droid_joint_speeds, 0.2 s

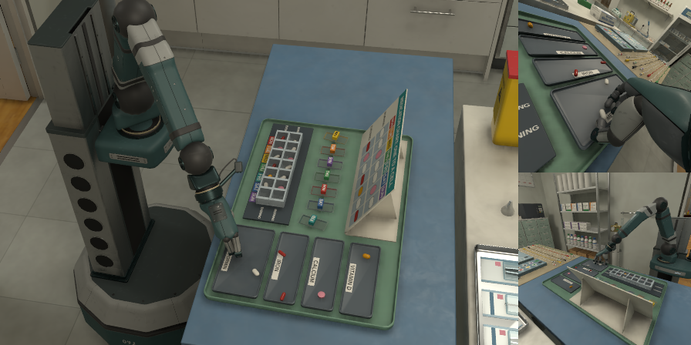R joints 48 17 116 8 20, 449 -390 5, 20 8 -98, 45 -89 1, 15, tips 17 26 106, 18 69 108, 6 44 74. Torso joints 481. Base. Camera 780 -1377 1275, -19 69 -70, 97 23 -3

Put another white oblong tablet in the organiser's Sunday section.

[0.00, 0.00, 0.00, 0.00, 0.00, 0.85, 0.000, 0.013, 0.000, 0.000, -0.015, 0.000, 0.000, 0.000, 0.000, 0.000, 0.000, 0.000, 0.00]
